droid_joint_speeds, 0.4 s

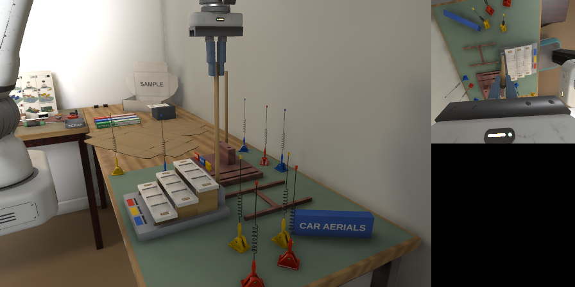R joints 30 20 82 0 78 -110, 531 -270 365, 0 0 -100, -99 16 0, 10. Torso joints 479. Base. Camera 159 -866 431, 50 80 -33, 85 -53 -1

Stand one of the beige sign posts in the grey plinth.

[0.00, 0.01, 0.05, 0.00, -0.06, 0.00, 1.00, 0.000, 0.000, 0.000, 0.000]
